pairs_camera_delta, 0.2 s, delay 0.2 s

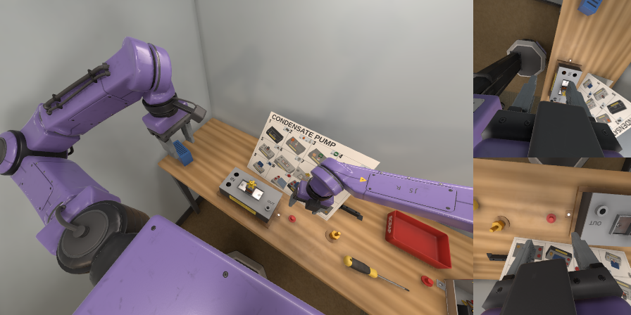R 234 171 557, 0 60 80, -94 -27 20, 70. L -156 -34 447, 2 60 80, 52 -69 50, 56. Base. Camera 688, 0 -60 -80

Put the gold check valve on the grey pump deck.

R: position x=+59 y=+33 z=-7 rotation rx=-0.3 ry=-19.3 rz=-25.6 | L: position x=+0 y=+0 z=+0 rotation rx=+0.0 ry=+0.0 rz=+0.0 | base forward=+0 left=+0 turn_left=+0.0
